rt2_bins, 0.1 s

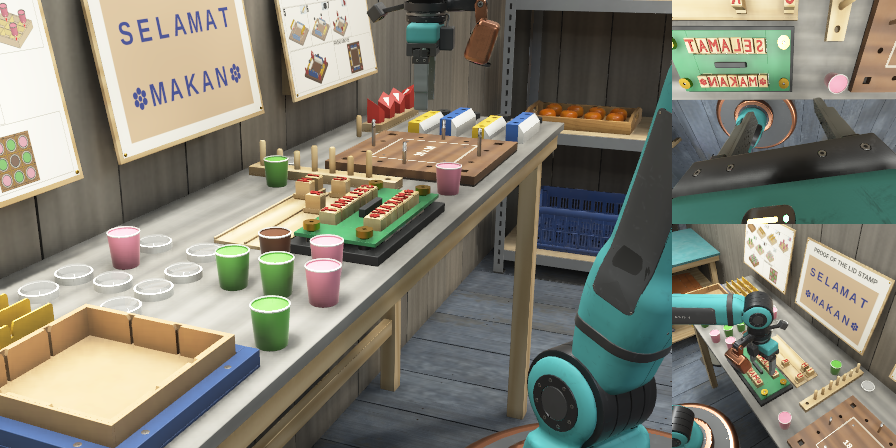R 376 -218 198, 0 -1 -100, 17 -99 1, 80. Camera -34 1165 455, 36 -88 -31, -93 -38 -1

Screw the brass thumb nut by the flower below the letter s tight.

1 128 128 128 128 128 128 70
